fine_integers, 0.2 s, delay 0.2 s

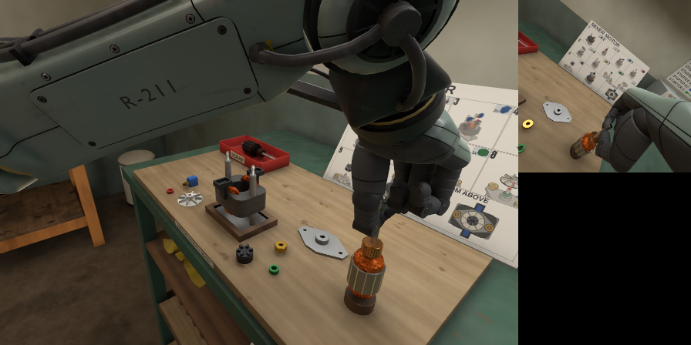R 747 -125 151, 5 3 -100, 93 36 6, 0, tips 22 43 128, 25 65 130, 8 53 85, -14 49 76. Camera 524 -346 350, 27 86 -43, 96 -29 2
74716,-12472,15088,17551,25689,805,0,2233,4340,12782,2494,6469,12999,815,5263,8495,-1358,4874,7556

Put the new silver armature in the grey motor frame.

73727,-10404,21033,17097,25955,838,0,2331,5535,12276,2697,5381,12483,820,5272,7811,-1357,4979,7048
